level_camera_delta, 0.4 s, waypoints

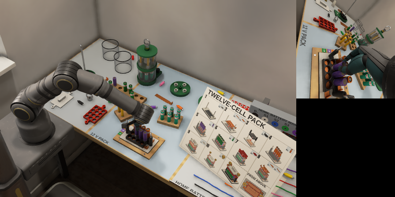R -46 1126 994, 0 100 0, -18 0 98, 6, tips 14 26 104, 13 53 105, 5 37 56. Base. Camera 2029, 0 69 72, 100 0 0

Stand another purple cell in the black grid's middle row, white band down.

R500504500500500500494t499503499i501496499m500500501 B500500500
